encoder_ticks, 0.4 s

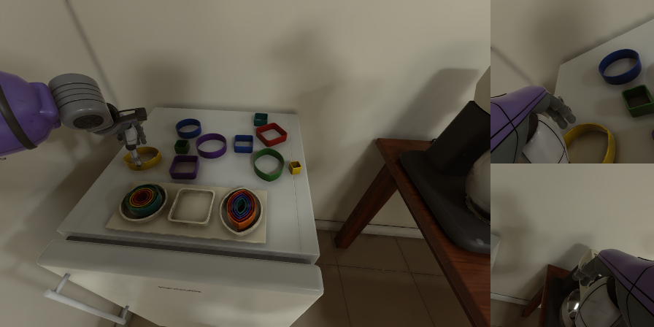R joints 149 45 -60 96 -94 115 -131, 468 -201 426, 0 0 -100, 100 0 0, 96, tips 15 -12 123, 21 106 124, 4 106 125, -13 107 122. L joints 102 97 -82 122 50 -68 78, 425 471 42, 0 0 -100, -74 -67 0, 74, tips 15 -2 124, 23 -91 125, 6 -91 125, -10 -40 66. Torso joints 369. Base. Head 26 45. Camera 178 35 401, 64 31 -70, 44 -90 0
3746,2557,1371,3141,980,3354,556,96,15,-12,123,21,106,124,4,106,125,-13,107,122,3206,3154,1119,3434,2612,1270,2933,74,15,-2,124,23,-91,125,6,-91,125,-10,-40,66,369,0,0,2048,2342,2557

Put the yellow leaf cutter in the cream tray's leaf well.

3746,2557,1371,3141,980,3354,556,96,15,-12,123,21,106,124,4,106,125,-13,107,122,3185,3144,1100,3427,2581,1293,2963,52,15,-6,124,23,-87,125,6,-83,125,-10,-40,65,369,0,0,2048,2344,2557
